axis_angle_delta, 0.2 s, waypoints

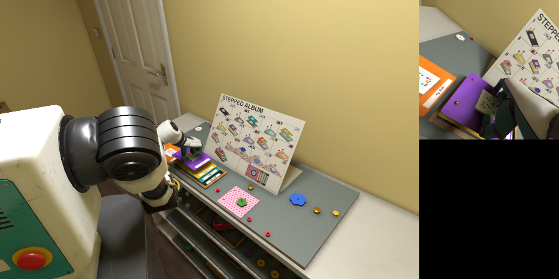R 545 -336 867, 0 0 -100, 48 -87 0, 27, tips 16 19 107, 16 77 107, 6 45 62, -10 43 56, -22 42 51. Base. Camera -358 -252 1558, 82 -15 -56, -24 -97 -8

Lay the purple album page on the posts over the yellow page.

position: -0.1 -0.1 -0.6; gripper: 1.2; thumb: 0.0 0.5 -0.2; index: 0.1 -0.7 -0.2; middle: 0.0 -0.1 0.1; ring: 0.0 0.0 0.0; little: 0.0 0.0 0.0
base: 0.0 0.0 0.0
